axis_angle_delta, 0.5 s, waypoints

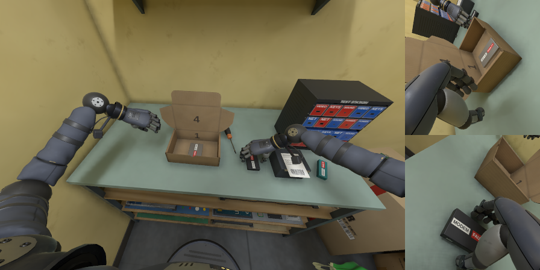R 525 -188 16, 7 3 -100, -3 100 3, 77, tips 15 1 124, 21 93 125, 4 94 125, -13 94 122, -28 94 107. L 550 301 140, 42 -5 -90, 1 100 -5, 34, tips 15 -23 124, 21 -71 125, 4 -71 125, -12 -71 121, -27 -74 109. Base. Head 7 46. Camera 130 10 572, 69 8 -72, 12 -99 0

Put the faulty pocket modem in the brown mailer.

right position: 0.0 0.0 0.0; gripper: 3.8; thumb: 0.1 1.9 0.0; index: 0.0 -1.5 0.0; middle: 0.0 -1.0 0.0; ring: 0.0 -1.6 0.0; little: 0.0 -1.4 0.2
left position: 0.0 0.0 0.0; thumb: 0.0 0.0 0.0; index: 0.0 0.0 0.0; ring: 0.0 0.0 0.0; little: 0.0 0.0 -0.1
base: 0.0 0.0 0.0
